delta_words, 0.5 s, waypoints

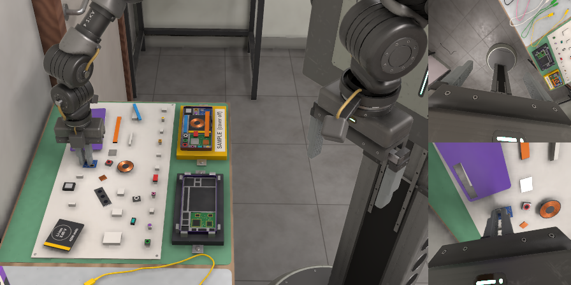R -314 939 979, 0 100 0, 100 0 -1, 8. L 189 512 513, 0 100 0, -63 0 77, 110. Base. Camera 957, 1 67 74, 100 -1 0

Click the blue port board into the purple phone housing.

R right 40 up 30 near 10 tipaway 0 close 1 L right 1 B500500500
